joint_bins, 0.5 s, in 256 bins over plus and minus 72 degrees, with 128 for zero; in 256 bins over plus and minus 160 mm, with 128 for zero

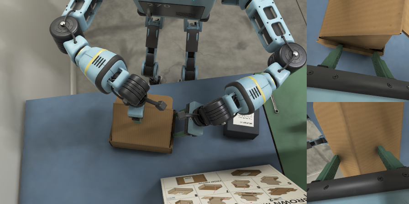R joints 122 16 -88 75 99 -98 -30, 546 -62 159, -13 0 -99, 99 1 -13, 90. L joints 107 35 -83 87 103 -64 -43, 569 79 87, 1 -56 -83, -100 -2 0, 70. Torso joints 388. Base. Camera 909 62 1098, -38 -8 -92, -14 99 -3

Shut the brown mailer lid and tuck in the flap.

129 137 121 156 103 148 146 133 128 128 128 128 128 128 128 163 128 128 128 128
